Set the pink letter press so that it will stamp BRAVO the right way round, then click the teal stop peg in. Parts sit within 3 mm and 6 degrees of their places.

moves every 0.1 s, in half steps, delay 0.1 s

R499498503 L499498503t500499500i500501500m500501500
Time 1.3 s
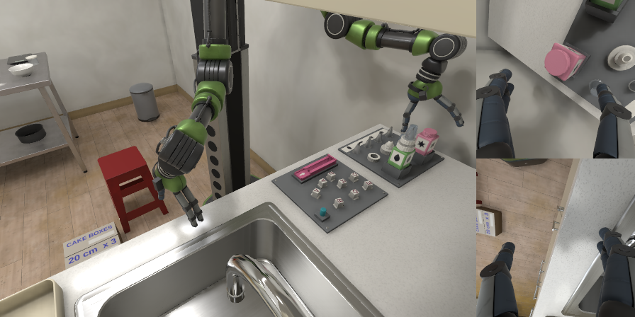C539 R451642377500600500579500438126t500425646i512574647m488574647e479578451 L650620437529588462429546552126t500575645i512426647m488426647e591557516

L499492503t500491500i500509500m500509500
R499496503 L499484503t500488500i500512500m500512500
R499490503 L496470509498496501500t500489500i500511500m500511500
R499484503 L487460518494492501500t500489500i500511500m500511500
R500476504498498501500 L473456532487484502500t500489500i500511500m500511500
R500470504494496501500 L457458547481476503500t500489500i500511500m500511500
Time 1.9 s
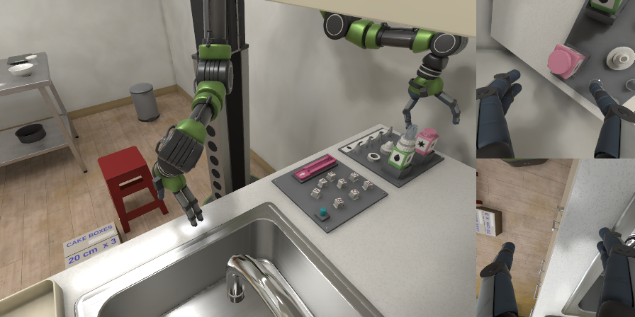C539 R451640377500600500579500438126t500425646i512574647m488574647e479578452 L649616438530587462427547550101t500560646i512441647m488441647e589561519

R500466504492494502500 L443470563480470506500t500489500i500511500m500511500
R500464504492494502500 L429486577480466508500t500489500i500511500m500511500
R500466504492494502500 L423500587483466511500t500489500i500511500m500511500
R499470503492494502500 L419510591486468512500t500489500i500511500m500511500
R499478503 L426512583492474511500t500489500i500512500m500512500
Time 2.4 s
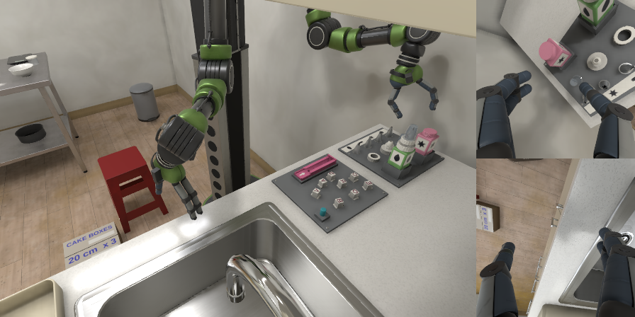C539 R451634377499600495581498441126t500425646i512574647m488574647e479579455 L637612451535584458417548527068t500543646i512458647m488458647e576574536

R501484502 L441512569497482511500t500488500i500512500m500512500
R501490502498498501500 L462508544t500488500i500512500m500512500
L481504525t500487497i500509498m500509498
L492502511501498502500t500496500i500504500m500504500
Lt500489497i500509498m500509498
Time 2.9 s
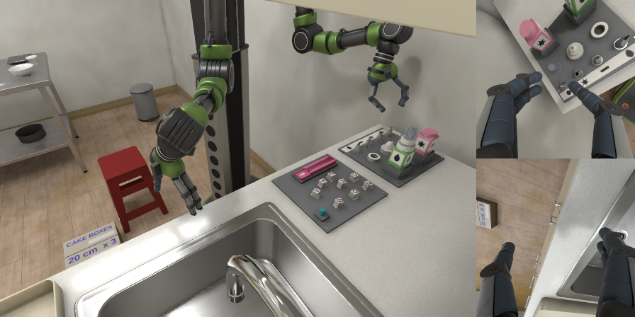C539 R451632377498600493582498443126t500425646i512574647m488574647e480579456 L627613461535584459412544517035t500526645i512474646m488474646e569578545

Lt500480492i500517495m500517495
Lt500502500i500500501m500500501
Lt500509503i500494502m500494502
hold
R498496505 L500498504t500506502
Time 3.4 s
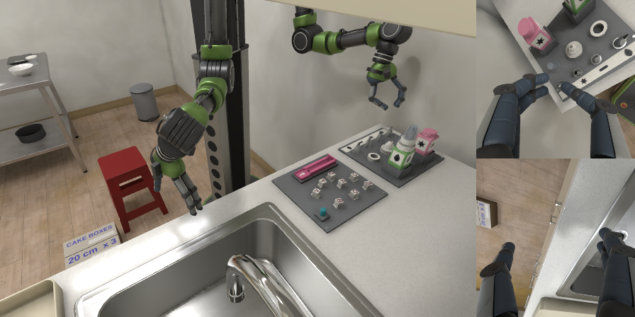C539 R451632377498600493582498443126t500425646i512574647m488574647e480579456 L627614461535585460412544517029t500523645i512477646m488477646e569578545

L501498506
hold
hold
hold
L499498503
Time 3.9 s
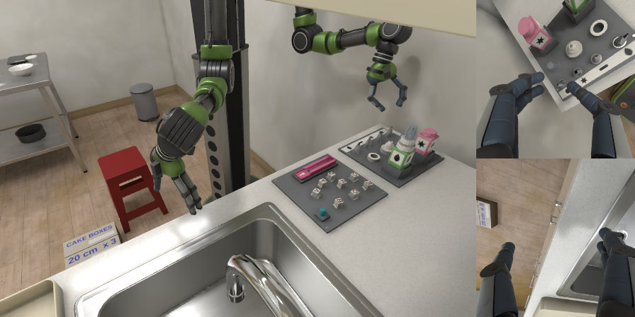C539 R451631377498600493582498443126t500425646i512574647m488574647e480579456 L627614461534585460412544517035t500526646i512474647m488474647e569578545

B500498495
B501491482
B502483465
B503475450
B504470439
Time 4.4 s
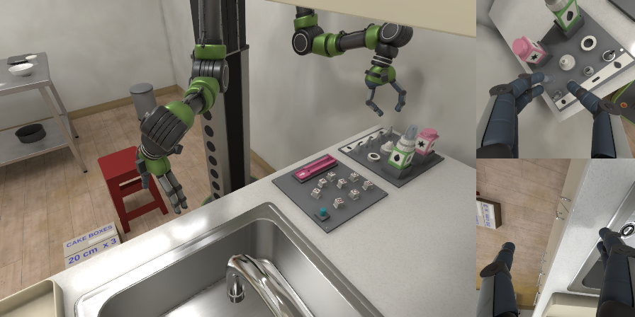C539 R434630378497600493576498436126t500425646i512574647m488574647e469579453 L617614446530585456414544525035t500526646i512474647m488474647e566578534

B504467433
B503467433
B503470439
B503476450
B502484465
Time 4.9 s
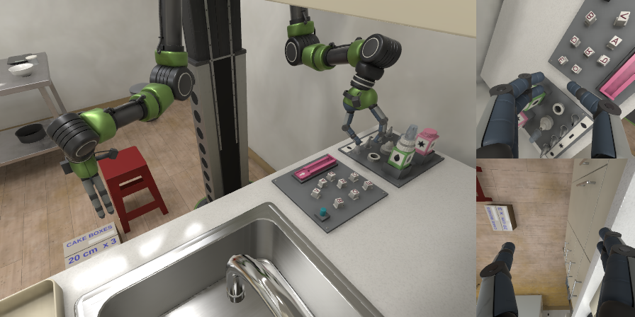C539 R389632383497600494560497420126t500425646i512574647m488574647e442579450 L582613407520585451422544544035t500526646i512474647m488474647e554578506

B501492482
hold
hold
hold
hold
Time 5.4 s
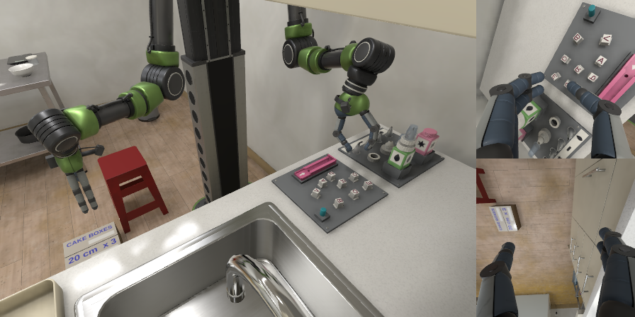C539 R385631386496600494557498418126t500425646i512574647m488574647e439579450 L579614404518585450423544547035t500526646i512474647m488474647e553578502

hold
hold
hold
hold
hold
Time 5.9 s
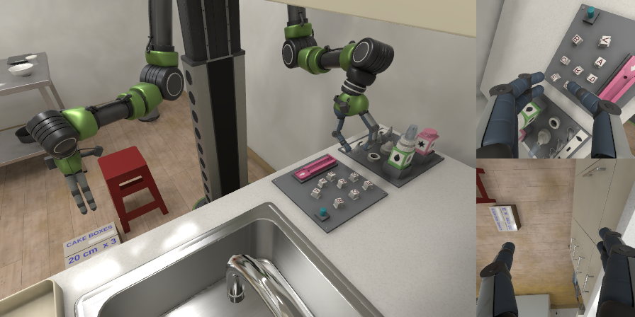C539 R384631385496600494557498418126t500425646i512574647m488574647e438579450 L578613403518585450423544547035t500526646i512474647m488474647e553578502

L506506499504490503500
L508516494510476506500
L512540492529452517500
L518566495547430530500
L522582500557416545500
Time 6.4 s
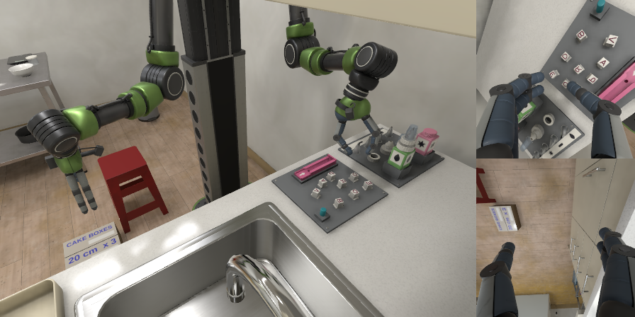C539 R384631385496600494557498418126t500425646i512574647m488574647e438579450 L580619402521591465412533534035t500527646i512474647m488474647e555576496

L526586502558412551500
L523570506543426545500
L517548507529446535500
L508526507515468520500
hold
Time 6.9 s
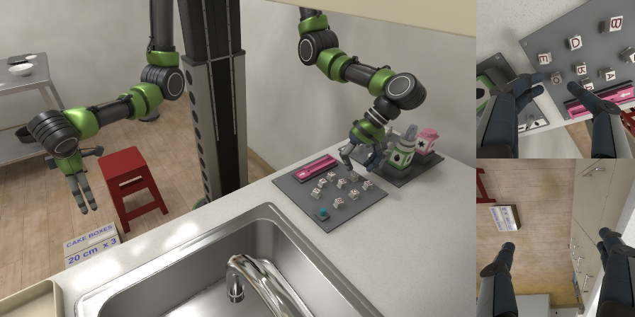C539 R385631385496600494557498418126t500425646i512574647m488574647e439579450 L584633403501600499400501494035t500527646i512474647m488474647e564569483

hold
hold
hold
hold
hold
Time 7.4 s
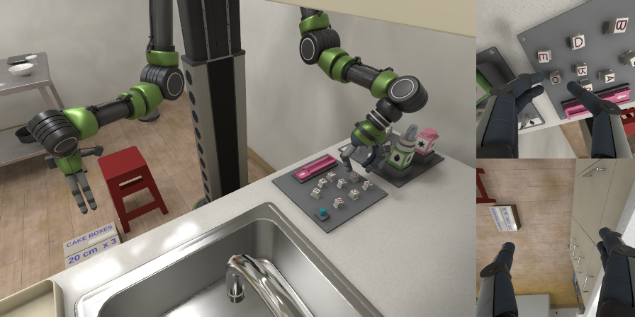C539 R384631385496600494557498418126t500425646i512574647m488574647e438579450 L584633403500600500400500491035t500527646i512474647m488474647e564569483

hold
hold
L500506504t500496500i500505500m500505500
L500514504500502500500t500495500
L500530504t500495500i500506500m500506500
L502542504t500495500i500506500m500506500
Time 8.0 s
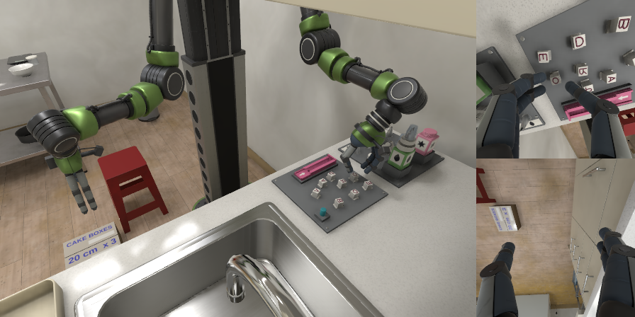C539 R384631385496600494557498418126t500425646i512574647m488574647e438579450 L584635404500600500400500492026t500522646i512479647m488479647e564568483

L502542504500502500500t500495500i500505500m500505500
L502534504t500495500i500506500m500506500
Lt500495500i500506500m500506500
Lt500495500i500506500m500506500
Lt500497500i500506500m500503500
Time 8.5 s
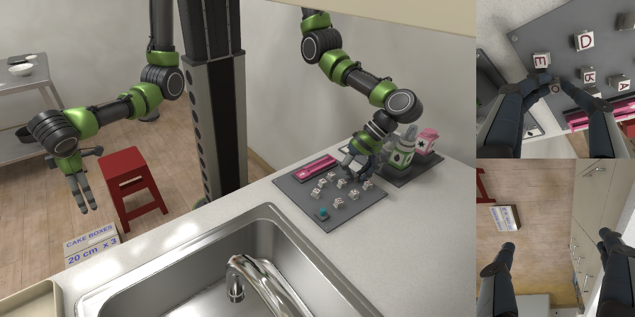C539 R384631385496600494557498418126t500425646i512574647m488574647e438579450 L584641404500600500400500493013t500516646i512487647m488486647e565568482

Lt500501500i500506500m500500499
Lt500501500i500506500
Li500506499
Lt500494498i500502498m500505499
Lt500491497i500502498m500507499
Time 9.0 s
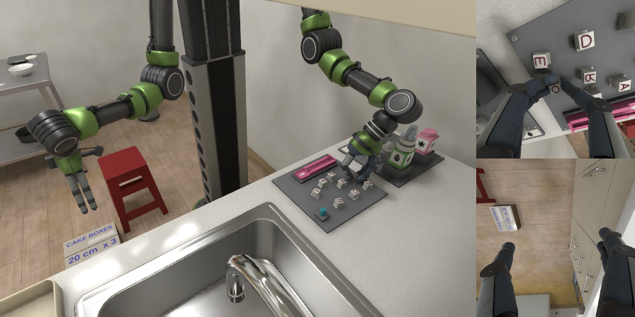C539 R384631385496600494557498418126t500425646i512574647m488574647e438579450 L584642404500600500400500493009t500516646i512495646m488485647e565568482

Lt500489496i500503498m500509498
Lt500491497m500509497
Lt500493497m500511496
Lt500494498
L499490503
L499474503
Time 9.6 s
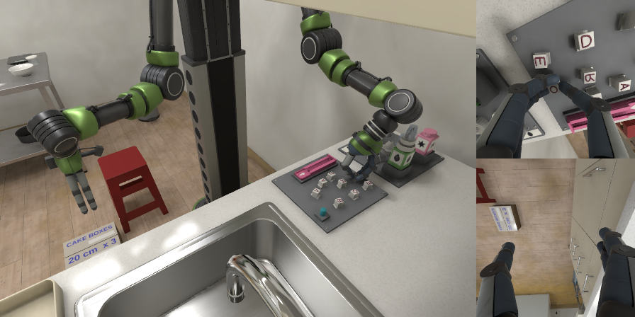C539 R384631385496600494557498418126t500425646i512574647m488574647e438579450 L584641404500600500400500493005t500513645i512497645m488485648e565568482

L495454503
L485436506
L457438509502498499500
L421458512
L386478514503496496500
